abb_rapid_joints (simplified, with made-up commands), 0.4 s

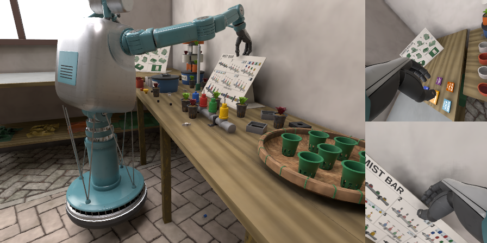R joints 122 56 -90 59 -103 85 -149, 622 -514 1017, -15 9 -98, 85 -49 -17, 25, tips 15 28 124, 24 67 125, 7 68 125. L joints 140 72 -89 99 80 -97 42, 518 439 1112, 0 0 -100, -94 -34 0, 33, tips 15 -23 124, 24 -71 126, 6 -71 126. Torso joints 183. Base. Camera -590 -1048 1078, 74 58 -34, 62 -78 1
T_ROB_R: MoveAbsJ [122.5,56.2,-90.0,58.6,-103.5,85.2,-149.1], v10, fine, tool0;
T_ROB_R: g_MoveTo 24.7;
T_ROB_R: Set_thumb [15.3,27.8,124.0];
T_ROB_R: Set_index [24.0,67.4,124.9];
T_ROB_R: Set_middle [6.5,67.5,124.7];
T_ROB_L: MoveAbsJ [139.8,71.7,-88.9,98.7,79.6,-96.8,42.5], v10, fine, tool0;
T_ROB_L: g_MoveTo 33.5;
T_ROB_L: Set_thumb [15.5,-22.8,123.8];
T_ROB_L: Set_index [23.6,-71.1,125.5];
T_ROB_L: Set_middle [6.0,-71.5,125.6];
Set_torso [183.3];
Set_base [0.0,0.0,0.0];

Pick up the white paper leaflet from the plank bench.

T_ROB_R: MoveAbsJ [120.7,58.5,-90.1,62.9,-103.7,83.8,-146.8], v50, fine, tool0;
T_ROB_R: g_MoveTo 28.2;
T_ROB_R: Set_thumb [15.2,25.0,124.2];
T_ROB_R: Set_index [24.0,67.4,125.0];
T_ROB_R: Set_middle [6.6,67.4,124.8];
T_ROB_L: g_MoveTo 34.0;
T_ROB_L: Set_thumb [15.6,-22.7,123.9];
T_ROB_L: Set_middle [6.0,-71.4,125.7];
Set_base [-0.1,-0.2,0.0];
